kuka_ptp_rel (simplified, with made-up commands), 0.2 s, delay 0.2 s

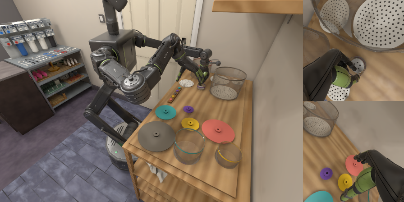R joints 88 44 -70 118 62 -94 68, 480 -142 254, 0 1 -100, 100 1 0, 96, tips 15 -12 123, 21 106 124, 4 106 125, -13 107 122, -28 104 102. L joints 71 23 -68 58 62 -92 83, 594 169 60, -32 -40 -86, -53 -68 51, 3, tips 15 -34 124, 16 -60 126, 7 -43 73, -10 -41 65, -22 -39 59. Torso joints 407. Base. Camera 436 -818 635, -19 76 -62, 98 22 -3

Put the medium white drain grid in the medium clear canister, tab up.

L: PTP_REL {A1 0.83, A2 0.06, A3 0.42, A4 -0.07, A5 0.21, A6 -0.98, A7 -0.33}
L: GRIP(3.0)
